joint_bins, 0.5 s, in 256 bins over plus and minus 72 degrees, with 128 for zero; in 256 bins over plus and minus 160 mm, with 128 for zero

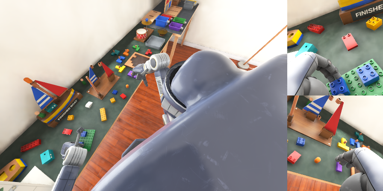R joints 86 12 -52 123 28 -96 -20, 379 -339 203, 0 0 -100, 100 0 0, 96, tips 15 -12 123, 21 106 124, 4 106 125, -13 107 122, -28 104 102. L joints 80 32 -130 104 -15 -76 102, 401 180 32, 13 -13 -98, -77 -64 -2, 25, tips 15 -26 124, 23 -66 125, 7 -66 125, -10 -43 56, -22 -42 51. Torso joints 630. Base. Camera 77 -49 724, 34 -37 -87, -73 -68 0

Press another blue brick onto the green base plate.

128 128 128 128 128 128 128 255 128 128 128 128 128 128 128 128 128 128 128 128 128 128 128 128 129 127 126 128 131 129 28 128 128 128 128 128 128 128 128 128 128 128 128 128 128 128 128 128 128 128
